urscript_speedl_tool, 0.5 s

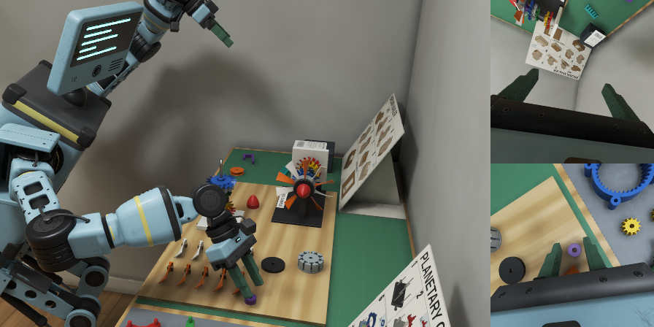R 25 653 864, 46 85 -26, -50 1 -87, 38. L -51 236 1483, 70 71 8, -11 0 99, 110. Base. Camera 1503, 1 39 92, 100 -2 0

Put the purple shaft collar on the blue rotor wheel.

speedl(in_tool([-0.024, -0.001, 0.036, 0.00, 0.00, 0.00]), a=5) # right
rq_move(168) # right
speedl(in_tool([0.000, 0.000, 0.000, 0.00, 0.00, 0.00]), a=5) # left
rq_move(0) # left
set_base([0.000, 0.000, 0.000])
